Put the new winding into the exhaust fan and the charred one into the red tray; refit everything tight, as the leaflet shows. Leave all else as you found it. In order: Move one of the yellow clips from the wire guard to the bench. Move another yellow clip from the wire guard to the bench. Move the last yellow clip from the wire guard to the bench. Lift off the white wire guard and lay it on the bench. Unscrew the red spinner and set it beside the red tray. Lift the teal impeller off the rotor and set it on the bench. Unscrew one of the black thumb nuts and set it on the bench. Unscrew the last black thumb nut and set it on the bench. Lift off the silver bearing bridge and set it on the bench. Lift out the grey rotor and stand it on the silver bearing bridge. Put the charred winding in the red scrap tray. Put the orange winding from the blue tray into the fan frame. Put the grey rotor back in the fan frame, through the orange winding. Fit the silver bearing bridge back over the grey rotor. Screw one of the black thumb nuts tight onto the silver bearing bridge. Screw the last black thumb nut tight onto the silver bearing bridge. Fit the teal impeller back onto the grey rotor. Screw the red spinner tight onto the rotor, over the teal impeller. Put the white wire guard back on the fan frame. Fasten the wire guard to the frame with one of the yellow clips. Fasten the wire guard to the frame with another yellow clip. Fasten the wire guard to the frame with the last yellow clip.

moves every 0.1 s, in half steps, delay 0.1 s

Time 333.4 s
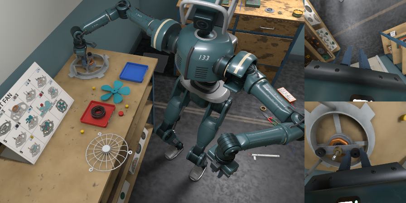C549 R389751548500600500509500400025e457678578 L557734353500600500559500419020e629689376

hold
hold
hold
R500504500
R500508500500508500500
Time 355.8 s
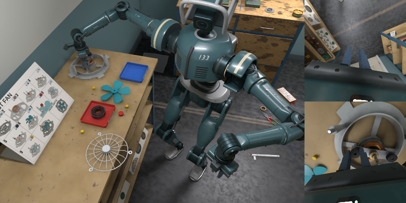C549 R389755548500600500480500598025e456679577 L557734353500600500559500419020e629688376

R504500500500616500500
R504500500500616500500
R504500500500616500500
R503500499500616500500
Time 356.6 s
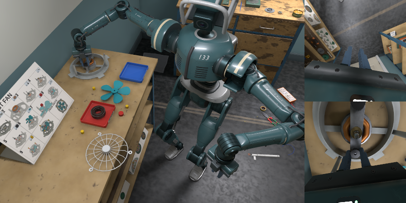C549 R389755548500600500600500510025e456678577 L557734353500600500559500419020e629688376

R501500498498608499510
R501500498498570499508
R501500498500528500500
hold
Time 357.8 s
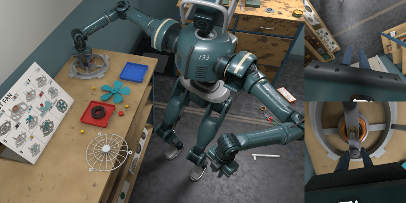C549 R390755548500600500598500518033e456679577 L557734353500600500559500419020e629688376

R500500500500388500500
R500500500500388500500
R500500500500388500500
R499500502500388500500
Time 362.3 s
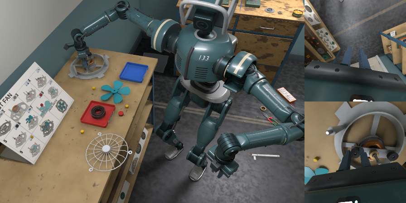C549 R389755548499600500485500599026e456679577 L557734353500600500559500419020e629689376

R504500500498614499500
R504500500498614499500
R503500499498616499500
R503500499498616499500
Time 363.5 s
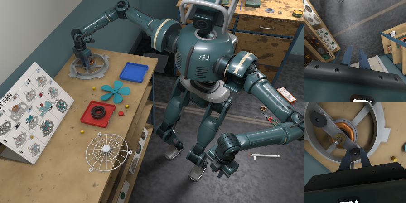C549 R389755548500600500578500438026e456678577 L557734353500600500559500419020e629688376

hold
hold
R502500501498504499511
hold
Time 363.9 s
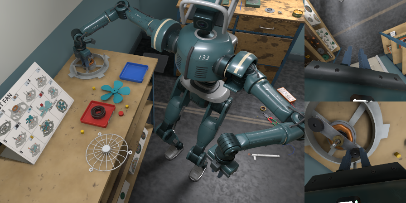C549 R389755548500600500575500434026e455678577 L557734353500600500559500419020e629688376

R500500500
hold
R500492500
R500476500
R500452500502492501516
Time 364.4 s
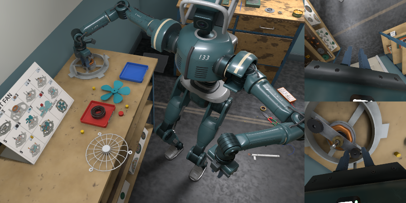C549 R390755548500600499574499433036e456678577 L557734353500600500559500419020e629688376

R501428498502476501500
R502428497500464500500
R507454492498460499500e508496507
R519488479498460499500
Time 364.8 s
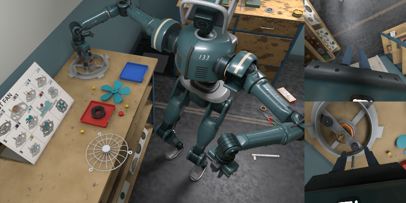C549 R390742548500600500583500444052e458674578 L557734353500600500559500419020e629688376

R539510460500458500500
R554518446500458500500
R558520444500460500500
R554520446500460500500
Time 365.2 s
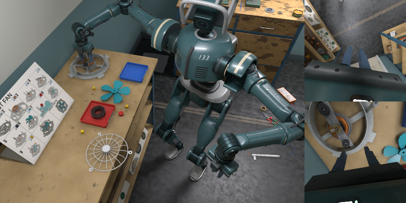C549 R397742540500600499596500471052e460672580 L557734353500600500559500419020e629688376

R552518450501460498500
R551518449499460497500
R551518449498460499500
R550518450500460500500
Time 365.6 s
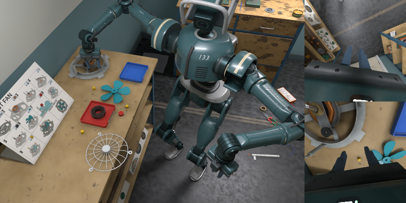C549 R408746529500600500600500500052e460672580 L557734353500600500559500419020e629688376

R550516450500460500500
R550518450498460499500
R550518450498460499500
R550518450500460500500
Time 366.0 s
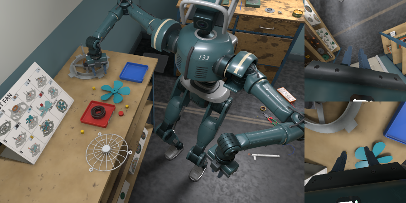C549 R418750519500600500596500529052e459673579 L557734353500600500559500419020e629688376

R550518450500460500500
R553520448501460498500
R557522441500460500500
R554524446500460500500
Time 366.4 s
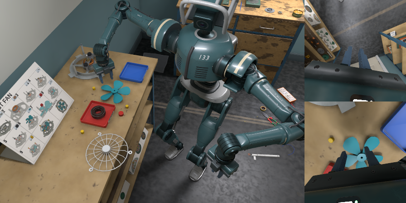C549 R429753508500600500583500555052e455679576 L557734353500600500559500419020e629688376

R539524460498460499500
R522518478498446499500
R509510492500420500500
R503502499500402500500
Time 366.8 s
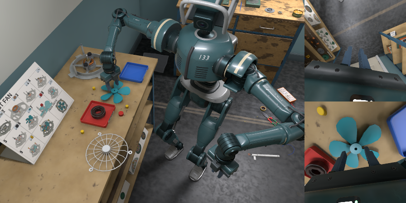C549 R437758500500600500561500579052e451688572 L557734353500600500559500419020e629688376

R500500500498394499500
R498500499498394499500
R498500499500394500500
R500500500500392500500
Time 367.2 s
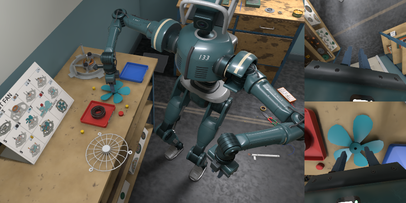C549 R438758500501600500493500600052e451688572 L557734353500600500559500419020e629688376

R502500501500392500500
R500500500498394499500
R500500500498394499500
R500500500498394499500
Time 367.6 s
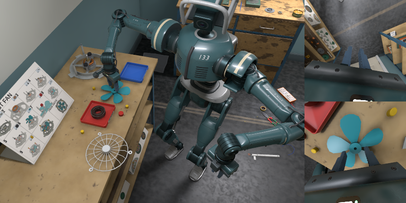C549 R438758499500600500426500567052e451689572 L557734353500600500559500419020e629688376

R500500500499392502500
R500500500499392502500
R500500500500394500500
R500500500498394499500
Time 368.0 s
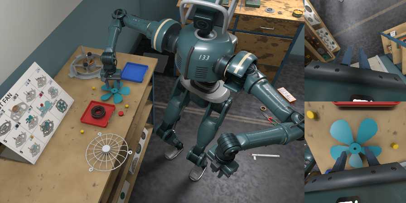C549 R438758499500600500400500496052e451688572 L557734353500600500559500419020e629688376

R500500500498394499500
R500500500500392500500
R500500500500392500500
R500506500500416500500
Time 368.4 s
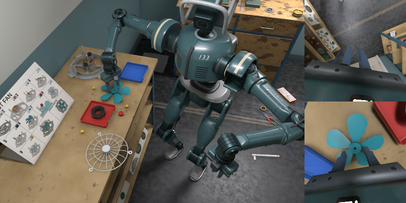C549 R438758499500600500431500428052e451688572 L557734353500600500559500419020e629688376

R499516502499458502500
R500520500499488502500
R500512500
hold
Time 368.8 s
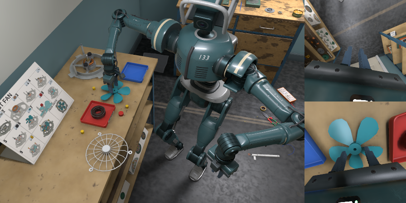C549 R438761500499600500463499407052e451689572 L557734353500600500559500419020e629688376

hold
R500508500
R502516501501500498496
R502518501
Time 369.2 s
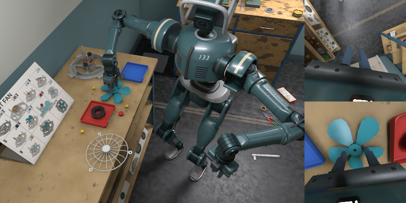C549 R438762500499600500463499407052e451689572 L557734353500600500559500419020e629688376

R500512500
R500508500
hold
hold
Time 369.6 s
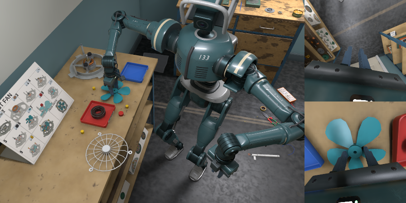C549 R438765500500600500463500407048e450691571 L557734353500600500559500419020e629688376

R500500500500502500460
R500500500500502500460
R500500500500500500460
R500500500500500500490
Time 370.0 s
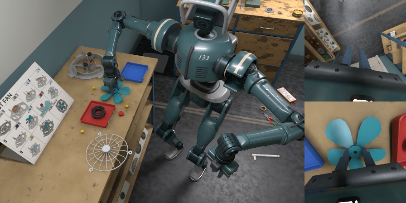C549 R438765500500600500462500407039e450691571 L557734353500600500559500419020e629688376

R500500500500500500490
R500494500500500500490
R499482502
R495448504500508500500
R491416511500518500500
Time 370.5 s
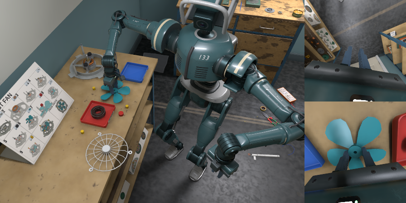C549 R438763500500600500462500407039e450690572 L557734353500600500559500419020e629688376

R479408525500522500500e522452526
R467420541500524500500
R452434558500524500500
R444444572500524500500
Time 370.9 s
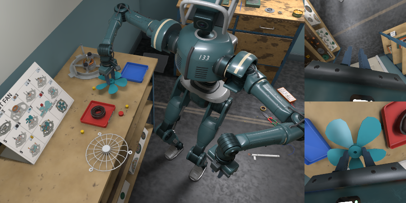C549 R434746505500600500449500414039e455680576 L557734353500600500559500419020e629689376

R440448579500522500500
R438448579502522501500
R438452579502522501500
R437456581500524500500
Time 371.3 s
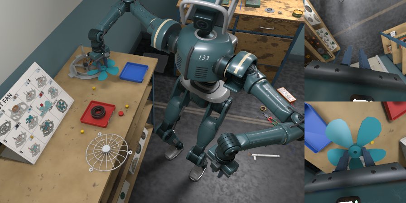C549 R422735520500600500436500423039e464669582 L557734353500600500559500419020e629688376

R436466583500524500500e517490510
R435474585502522501500e509496505
R434488586502522501500e500500500
R433496588502524501500e493504496
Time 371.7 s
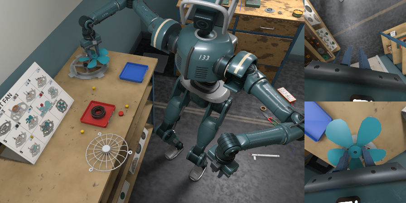C549 R409728538500600499424500435039e467666584 L557734353500600500559500419020e629688376

R433504588502524501500e485514494
R435512585502522501500
R448532565502522501500
R466550543502522501500
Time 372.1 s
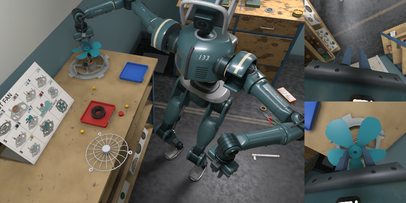C549 R395728556500600499414500449039e465668583 L557734353500600500559500419020e629689376

R484548519
R495534504
R500518500
R500506500500502500500
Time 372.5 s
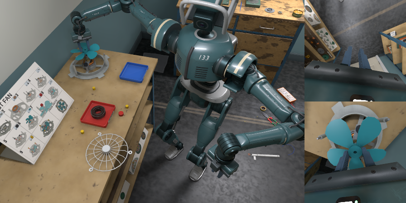C549 R390737561500600500410500457039e462671581 L557734353500600500559500419020e629689376

R500500500
hold
hold
R501504498
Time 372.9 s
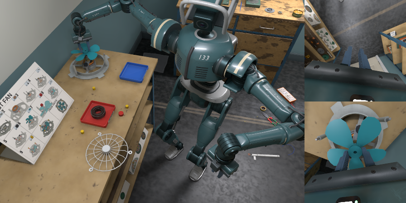C549 R390738562500600500409500458039e462671581 L557734353500600500559500419020e629689376

R501508498497500501500
R500510500
R500508500
R500508500
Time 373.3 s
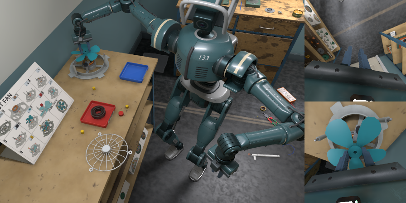C549 R390739561500600499409499458039e462671581 L557734353500600500559500419020e629689376

R500508500
hold
hold
hold
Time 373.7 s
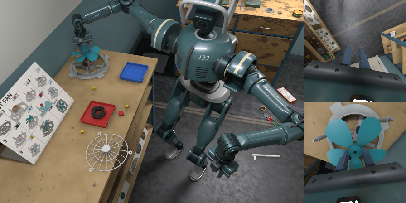C549 R390740561500600499409499458039e462672581 L557734353500600500559500419020e629689376

R500512500
R500524500
R500530500
R500528500
R501520498
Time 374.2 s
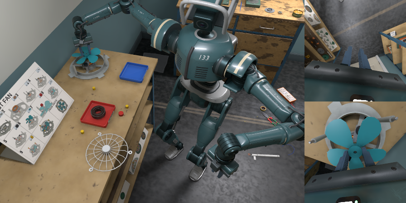C549 R390744561500600499409499458039e461672581 L557734353500600500559500419020e629689376

R500514500
hold
hold
hold
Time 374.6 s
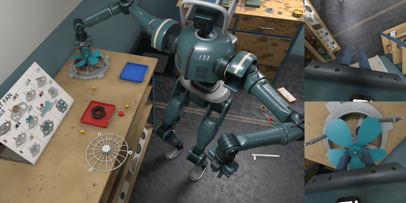C549 R390747561499600499409499458039e461673581 L557734353500600500559500419020e629688376

hold
R500502500500500500510
R500500500500500500508
hold
hold
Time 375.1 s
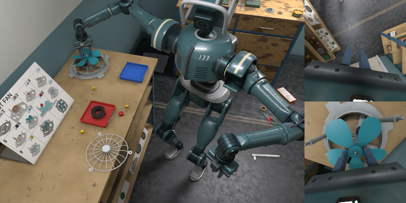C549 R390748561500600499409499458047e461673581 L557734353500600500559500419020e629689376

hold
R500490500
R501476498500498500494
R506452490500490500500
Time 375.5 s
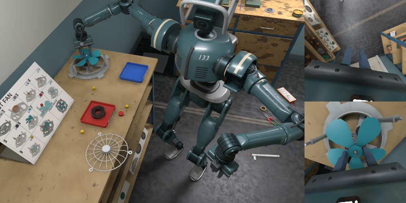C549 R390746561499600499409499458042e461673581 L557734353500600500559500419020e629689376

R513438478500482500500
R523452460500478500500
R533478443501478498500
R541498425501476498500
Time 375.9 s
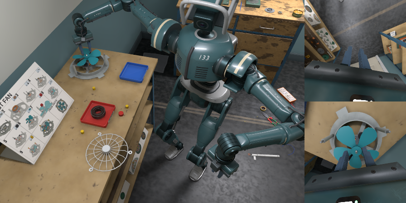C549 R394736555499600499415499447041e463670582 L557734353500600500559500419020e629688376

R549506415500476500500e504504505
R551510412500478500500e497508501
R551514412498478499500
R550516414499478497500
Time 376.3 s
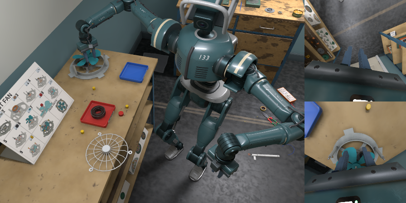C549 R404737538499600500425499434041e464670582 L557734353500600500559500419020e629688376

R551518412498476499500
R550518414500476500500
R549518415500476500500
R549520415500478500500
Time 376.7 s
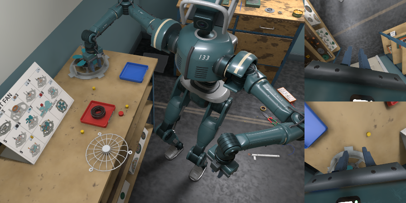C549 R414741520500600500438500422041e460673580 L557734353500600500559500419020e629688376

R551520416498478499500
R549518415498476499500
R549518415500476500500
R549518415500478500500
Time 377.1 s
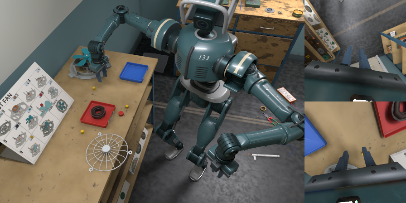C549 R424745502500600500452500413041e452684574 L557734353500600500559500419020e629688376

R549518415500478500500
R549518415500476500500
R549520415500476500500
R549520415500478500500e476558419
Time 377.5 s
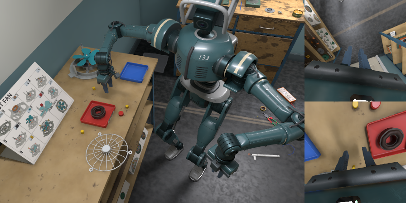C549 R435748485500600500467500406041e445701561 L557734353500600500559500419020e629688376

R549520415500478500500
R551520412500476500500
R551524412500476500500
R542532427500476500500
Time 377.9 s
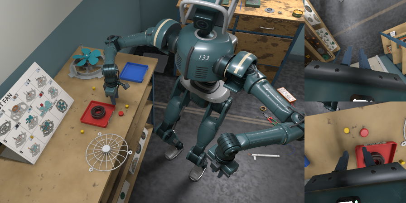C549 R445753466500600500483500401041e440712542 L557734353500600500559500419020e629688376

R529540450498478499500
R515538474
R505530491
R500516500499500502500
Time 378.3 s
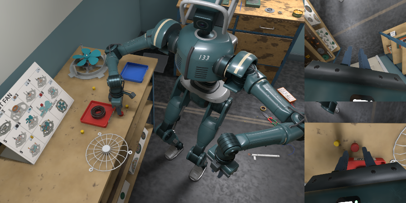C549 R450760457500600500495500400041e441719531 L557734353500600500559500419020e629688376

hold
hold
hold
R502510501
R501520503500498500496
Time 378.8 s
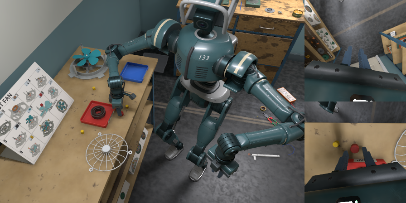C549 R450762457499600500495500400041e441719531 L557734353500600500559500419020e629688376

R501526503
R500524500
R500516500
R500508500
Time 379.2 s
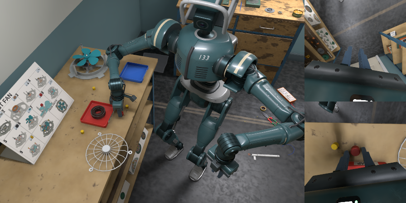C549 R450766458499600500496500400037e442721532 L557734353500600500559500419020e629688376

hold
hold
R500500500501500498463
hold
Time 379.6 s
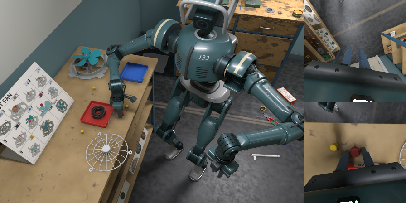C549 R450767458499600500496500400037e442721532 L557734353500600500559500419020e629688376

R500500500
hold
hold
R500494500
R500488500
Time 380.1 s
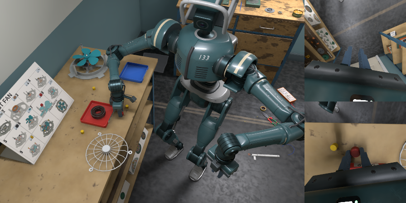C549 R450767458500600500496500400026e442721532 L557734353500600500559500419020e629688376

R500486500
R500488500
R500486500
R500482500
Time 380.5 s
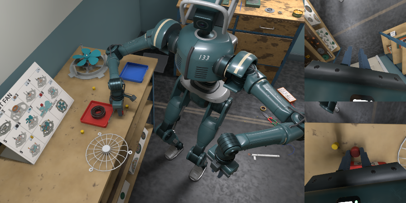C549 R450765458500600500496500400026e442720532 L557734353500600500559500419020e629688376

R500472500
R500468500
R500476500
hold
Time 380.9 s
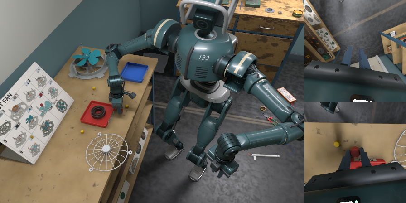C549 R450760458500600500496500400026e441719531 L557734353500600500559500419020e629688376

hold
hold
R500494500
R500490500
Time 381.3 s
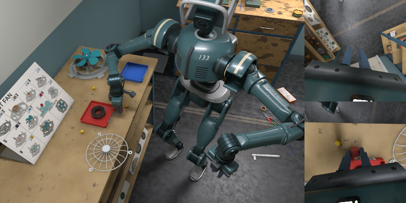C549 R450758458500600500496500400026e441718531 L557734353500600500559500419020e629688376

R500490500
hold
hold
hold
B500500497
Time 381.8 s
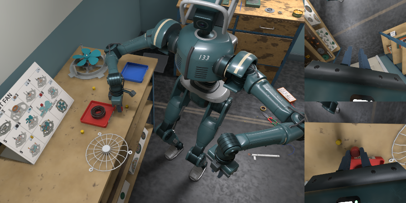C549 R450757458500600500496500400026e440718531 L557734353500600500559500419020e629688376

B500499489
B501498478
B502498466
B503497454
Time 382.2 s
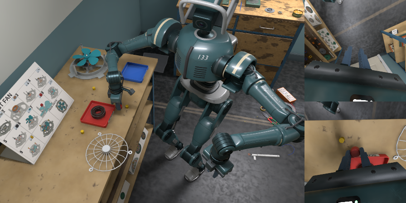C549 R449757463500600500492500400026e441718534 L551734354500600500555500417020e625688375

B503497444
B503496436
B504496429
B504495423
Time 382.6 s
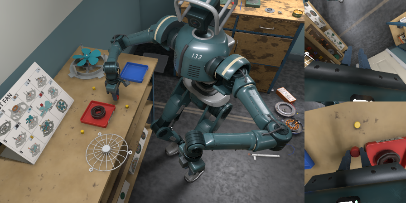C549 R443757482500600500475500403026e447718553 L526734358500600500540500409020e604688366

B504495420
B504495419
B504495419
B504495421
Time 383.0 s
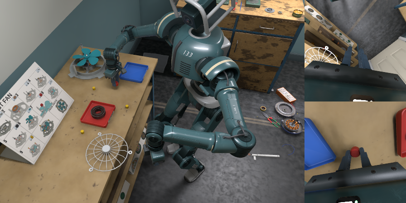C549 R441757510500600500453500412026e460718577 L492734370500600500518500402020e571688360

B504495425
R500500500 B504496430
B504496438
B503497447
